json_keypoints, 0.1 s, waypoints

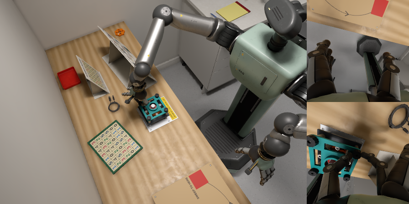R 581 -335 120, 1 -5 -100, 27 -96 5, 19, tips 0 -22 146, 23 104 128, 0 15 147, -23 104 128. L 440 282 278, 0 0 -100, 0 -100 0, 126, tips 0 76 145, 23 -74 147, 0 -74 147, -23 -74 147. Base. Camera 888 263 1222, -29 -43 -86, -80 61 -4
{"right": {"points": [580.0, -329.3, 239.5, 575.5, -316.3, 118.7, 586.0, -354.2, 120.6], "thumb": [0.0, -22.3, 145.9], "index": [23.0, 103.9, 127.9], "middle": [0.0, 14.8, 147.4], "ring": [-23.0, 103.9, 127.9]}, "left": {"points": [439.5, 282.2, 397.9, 439.5, 208.8, 278.1, 439.6, 354.9, 277.7], "thumb": [0.0, 75.7, 144.9], "index": [23.0, -74.1, 146.5], "middle": [0.0, -74.1, 146.5], "ring": [-23.0, -74.1, 146.5]}, "base": [0.0, 0.0, 0.000]}

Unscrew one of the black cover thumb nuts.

{"right": {"points": [578.1, -330.3, 239.3, 574.2, -324.2, 118.9, 587.4, -345.4, 120.0], "thumb": [0.0, -13.3, 143.3], "index": [23.0, 104.0, 127.9], "middle": [0.0, -2.4, 140.1], "ring": [-23.0, 104.0, 127.8]}, "left": {"points": [439.3, 281.4, 397.2, 439.2, 208.5, 277.1, 439.1, 354.6, 277.3]}}
